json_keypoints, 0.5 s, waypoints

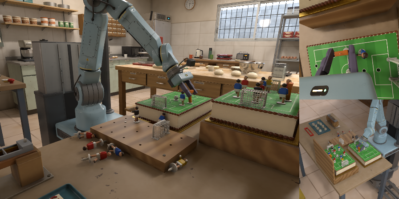R 506 157 108, 67 3 -74, 2 -100 -1, 39. Base. Camera 863 -503 286, -62 74 -27, 76 65 1
{"arm": {"points": [425.9, 153.7, 197.4, 505.7, 186.3, 108.8, 507.1, 127.3, 108.1]}, "base": [0.0, 0.0, 0.000]}

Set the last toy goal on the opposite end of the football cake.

{"arm": {"points": [419.8, 150.3, 212.8, 500.0, 181.9, 124.2, 500.9, 122.9, 123.6]}}
